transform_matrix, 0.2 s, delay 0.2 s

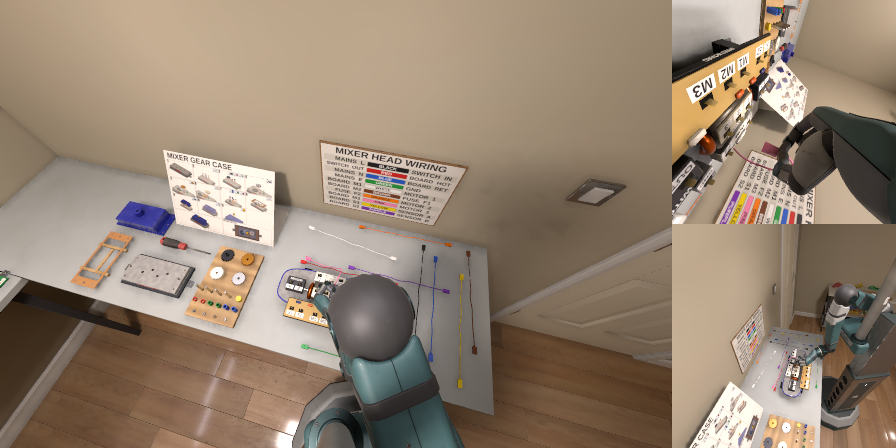R -14 506 171, 41 82 -39, -86 49 12, 0, tips 17 41 107, 19 51 109, 7 45 63. Base. Head 82 58. Camera -51 241 930, 7 52 -85, 99 -14 0
matrix: -0.294 -0.862 0.412 -0.014 -0.288 0.491 0.822 0.506 -0.911 0.123 -0.393 0.171; gripper: 0.000; thumb: 0.017 0.041 0.107; index: 0.019 0.051 0.109; middle: 0.007 0.045 0.063
base: 0.000 0.000 0.000
head: 1.432 1.014

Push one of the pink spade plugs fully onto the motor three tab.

thumb: 0.020 0.055 0.098; index: 0.022 0.037 0.099
